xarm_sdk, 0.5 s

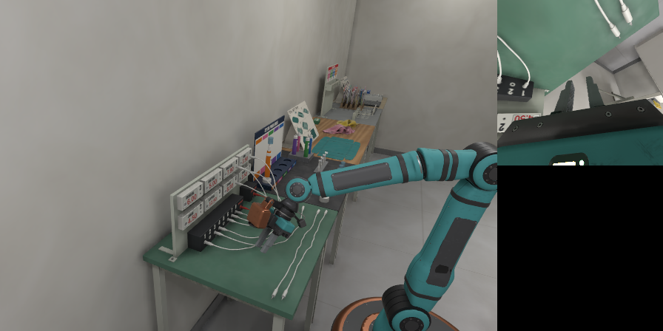R 591 125 123, 43 38 -82, -67 74 0, 24. Base. Camera 470 1011 795, 18 -90 -39, -97 -22 5
arm.set_servo_cartesian([591.1, 125.0, 123.5, -179.7, 34.9, -137.7])
arm.set_gripper_position(185)
base.move(0.0, 0.0, 0.0)

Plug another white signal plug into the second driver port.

arm.set_servo_cartesian([531.6, 185.0, 113.3, -180.3, 40.2, -115.1])
